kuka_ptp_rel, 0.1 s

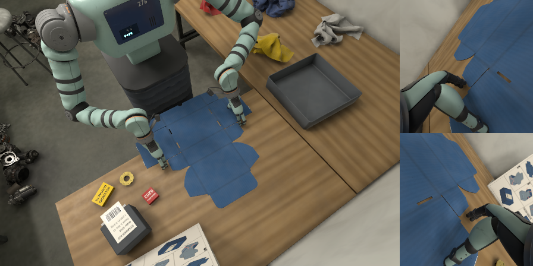R joints 11 25 -31 115 37 -102 69, 394 -171 857, -10 -7 -99, 99 2 -10, 81, tips 13 -11 103, 18 88 105, 3 89 105. L joints 30 49 -55 113 46 -89 90, 410 200 857, -10 7 -99, -99 1 10, 81, tips 12 10 103, 17 -88 105, 3 -89 105. Torso joints 339. Base. Camera 791 -159 1710, -41 19 -89, 53 84 -6

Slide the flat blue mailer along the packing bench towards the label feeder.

R: PTP_REL {A1 -0.52, A2 1.23, A3 0.72, A4 0.36, A5 0.69, A6 1.06, A7 -1.00}
L: PTP_REL {A1 0.26, A2 -1.37, A3 -0.25, A4 -0.22, A5 -0.12, A6 -1.32, A7 0.77}
